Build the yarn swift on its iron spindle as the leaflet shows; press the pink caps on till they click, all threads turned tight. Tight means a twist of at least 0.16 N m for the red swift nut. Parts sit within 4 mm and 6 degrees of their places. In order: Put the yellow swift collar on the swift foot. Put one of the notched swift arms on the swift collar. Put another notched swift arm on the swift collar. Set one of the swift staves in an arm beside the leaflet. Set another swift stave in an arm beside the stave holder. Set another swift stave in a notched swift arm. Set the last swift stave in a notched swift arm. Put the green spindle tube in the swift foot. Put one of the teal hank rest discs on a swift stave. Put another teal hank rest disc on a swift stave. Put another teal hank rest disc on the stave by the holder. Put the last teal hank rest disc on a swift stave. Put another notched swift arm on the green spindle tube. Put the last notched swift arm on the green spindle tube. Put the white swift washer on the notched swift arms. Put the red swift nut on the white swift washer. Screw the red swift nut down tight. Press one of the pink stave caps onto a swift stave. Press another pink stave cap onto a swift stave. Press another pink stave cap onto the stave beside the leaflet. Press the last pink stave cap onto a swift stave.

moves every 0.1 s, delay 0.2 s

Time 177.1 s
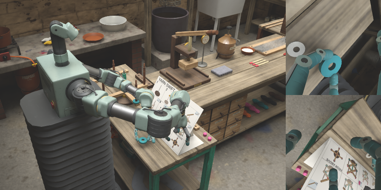C534 R542751532499600500427500569085t500438646i537522647m459523646e514677469 L504779564501584446545451425082t500587645i510496647m457476648e449725643

Rt500501500i497498500m504498500 L497445556505484503500
Rt500505499i490494498m511494498 L497450560506481503500
Rt500503500i498499500m503498500 L497453563506479503500
Rt500510499i494496499m507496499 L496457565506477503500
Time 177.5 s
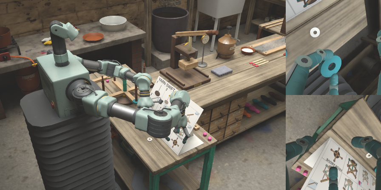C534 R542751532499600500427500569073t500452647i536521646m463521646e514677469 L504759581507587452559457432082t500587645i509496647m457476648e447714659

Rt500501500i506504501m494503501 L496460567506476502500e478472537
Ri506503501 L496463568506474501500e476474534
L496465570506473501500e474476532
L496468571505472500500
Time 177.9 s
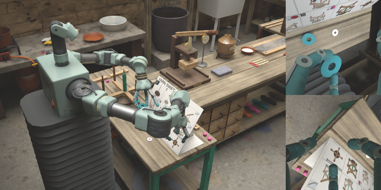C534 R542751532499600500427500569064t500458646i534520646m466519646e514677469 L504745605517591462578464448082t500587645i509496647m457476648e439703673

L496470571505471500500
L496472572504469498500
L495474573503469497500
L495477574502469496500
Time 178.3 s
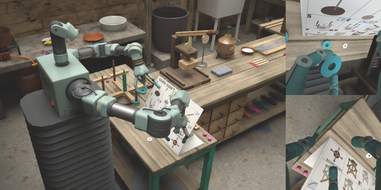C534 R542751532499600500427500569071t500456646i538522647m462522647e514677469 L503734630528593475591466476082t500587645i509496647m457476648e428695683

L495479574502469495500
L495481575501469494500
L495483575501470493500
L495486576500472492500
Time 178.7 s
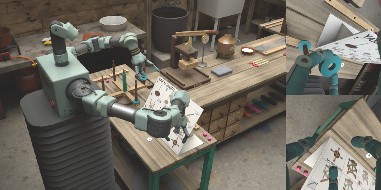C534 R542751532499600500427500569071t500456646i538522647m462522647e514677469 L503726657539592491592462511082t500587645i509496647m457476648e416691691

L494490576500474492500
L494494575499476492500
L494499570499479493500
L495505560499483494500
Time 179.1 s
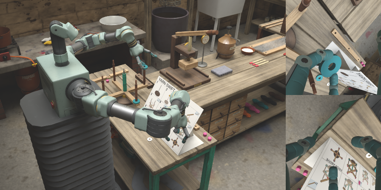C534 R542751532499600500427500569071t500456646i538522647m462522647e514677469 L502722684548587505579454540082t500587645i509496647m457476648e406691695

L496509547500488495500
L497514531500492496500
L498516517500495497500
L499512506
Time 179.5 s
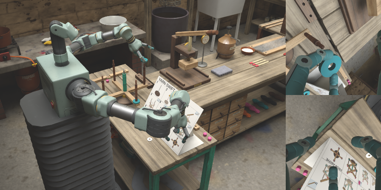C534 R542751532499600500427500569071t500456646i538522647m462522647e514677469 L501724705552584514566450556082t500587645i509496647m457476648e401694695

hold
hold
hold
hold
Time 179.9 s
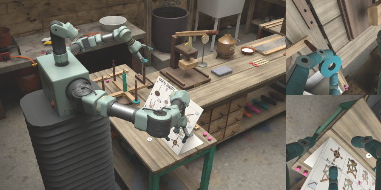C534 R542751532499600500427500569071t500456646i538522647m462522647e514677469 L501728708553583515564449558082t500587645i509496647m457476648e401696695

hold
hold
L499499499
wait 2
L498504499e503506498
L498508499e502510497
L498512499
L499512499
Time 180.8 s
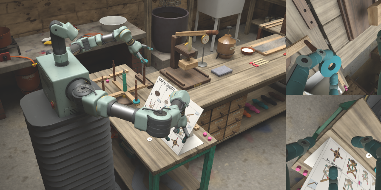C534 R542751532499600500427500569071t500456646i538522647m462522647e514677469 L501729707553583515564449558082t500587645i509496647m457476648e400698695

L499513499
L499513500
L498513500
L498512500500500499500
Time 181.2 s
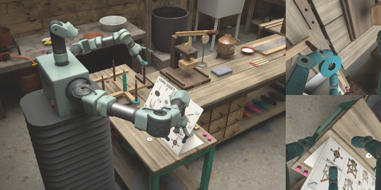C534 R542751532499600500427500569071t500456646i538522647m462522647e514677469 L501734707553583515564449558082t500587645i509496647m457476648e400701694

L498512500
L499510500
L499506500
L499503499
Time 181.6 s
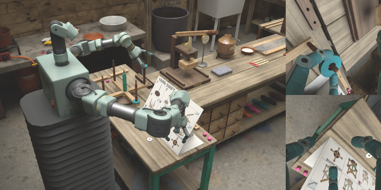C534 R542751532499600500427500569071t500456646i538522647m462522647e514677469 L500738707554583515563448558082t500587645i509496647m457476648e399703694

hold
hold
hold
L499500500499500500500
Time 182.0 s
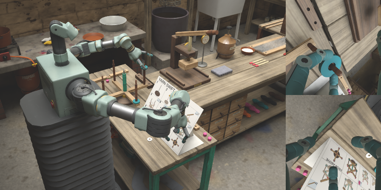C534 R542751532499600500427500569071t500456646i538522647m462522647e514677469 L500740707554583515563448558082t500587645i509496647m457476648e399704694

L498501500
L498503500
L498506500499500500500
L499512500
L499519500
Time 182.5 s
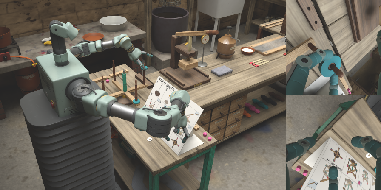C534 R542751532499600500427500569071t500456646i538522647m462522647e514677469 L500741707554583514563449558082t500587645i509496647m457476648e399705693

L499529499
L498536500
L498544500
L498548500
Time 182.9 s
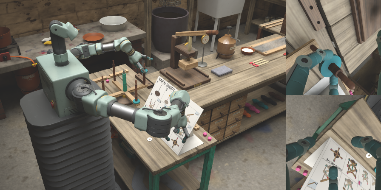C534 R542751532499600500427500569071t500456646i538522647m462522647e514677469 L500751707554583514563449558082t500587645i509496647m457476648e399710692

L499546499
L499540499
L499530500
L499521499
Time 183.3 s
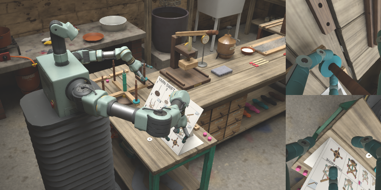C534 R542751532499600500427500569071t500456646i538522647m462522647e514677469 L500767707554583514563450559082t500587645i509496647m457476648e398718689

L499511499
hold
L499500500
hold
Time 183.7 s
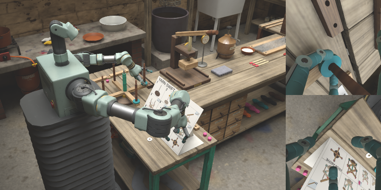C534 R542751532499600500427500569071t500456646i538522647m462522647e514677469 L500773707554583514563449558082t500587645i509496647m457476648e399721687

hold
Li505497500m489494499
hold
Lm489494499
Li505497500m492495499
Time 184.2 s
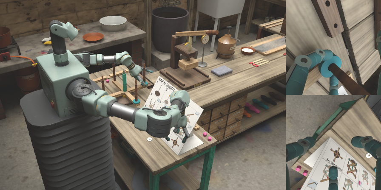C534 R542751532499600500427500569071t500456646i538522647m462522647e514677469 L500773707554583514563449559089t500587645i511494647m450472648e399721687

Li502498500m498498500
Lm501500500
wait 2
Lm501500499
hold
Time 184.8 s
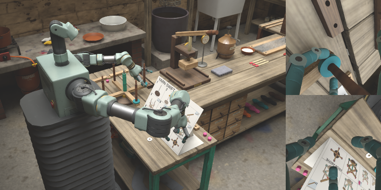C534 R542751532499600500427500569071t500456646i538522647m462522647e514677469 L500773707554583514563449558095t500587645i515492647m446469646e399721687

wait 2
L493490498
L487481497
L481472496499498501500
L478468497497496502500
L475466504494491503500
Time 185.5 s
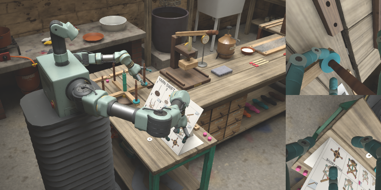C534 R542751532499600500427500569071t500456646i538522647m462522647e514677469 L497768706553583514563450559095t500587645i515492647m446469646e395718689

L472467514490486505500
L468471524486480507500
L465476532484476508500
L463484536484473510500
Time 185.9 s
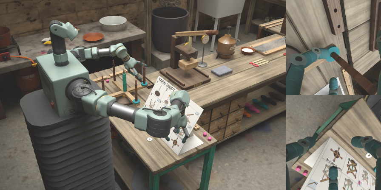C534 R542751532499600500427500569071t500456646i538522647m462522647e514677469 L488757710547587513555460573095t500587645i515492647m446469646e390711693

L462489537484471511500
L461494536485469512500
L460498534486468512500
L459502532488468512500
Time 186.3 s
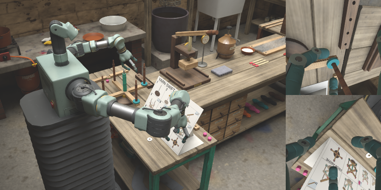C534 R542751532499600500427500569071t500456646i538522647m462522647e514677469 L474753723531595509530482594095t500587645i515492647m446469646e389704695

L457505531490468512500
L453509529491468513500
L450512527493469513500
L452513523495473511500
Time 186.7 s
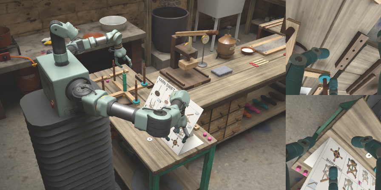C534 R542751532499600500427500569071t500456646i538522647m462522647e514677469 L459756735515599504493497600095t500587645i515492647m446469646e389700696

L456513518496478509500
L464511513498485507500
L472509508499490505500
L483505504
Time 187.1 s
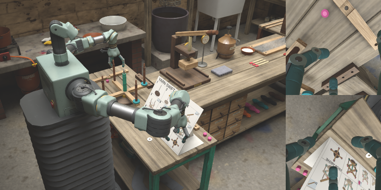C534 R542751532499600500427500569071t500456646i538522647m462522647e514677469 L443760742502600500464500593095t500587645i515492647m446469646e387699697

L492502501500498501500
L498499499
hold
hold
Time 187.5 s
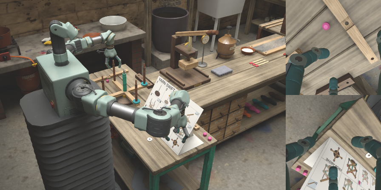C534 R542751532499600500427500569071t500456646i538522647m462522647e514677469 L439762743500600500460500592095t500587645i515492647m446469646e385700697

hold
hold
L500498498
hold
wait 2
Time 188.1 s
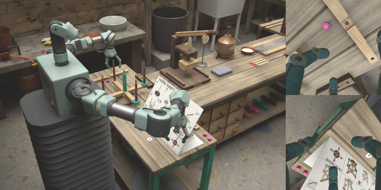C534 R542751532499600500427500569071t500456646i538522647m462522647e514677469 L439762743500600500460500592095t500587645i515492647m446469646e385700697

B500501501
B499508505
B498521513
B497535521
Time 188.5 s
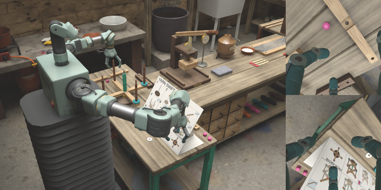C534 R542752533499600500427500568071t500456646i538522647m462522647e514677471 L438762743499600501460499592095t500587645i515492647m446469646e384700698

B497546528
B496553533
B495555534
L500498498 B495551531
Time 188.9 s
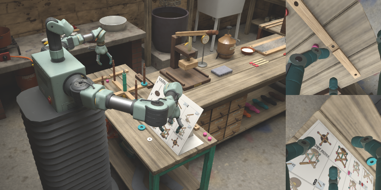C534 R532751560499600499422500562071t500456646i538522647m462522647e509677495 L411762762499600500453500588095t500587645i515492647m446469646e362700711

B496542526
B497530519
B499515510
hold
